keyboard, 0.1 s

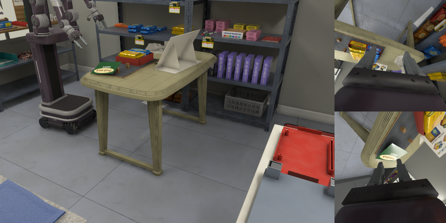R -639 477 2081, 67 68 -30, 72 -52 45, 36. L -572 421 2532, 46 88 -13, 27 0 96, 74. Base. Camera 1370, 0 45 90, 100 -1 0

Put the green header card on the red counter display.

R> d10 f7 s3 i4 e3 l5
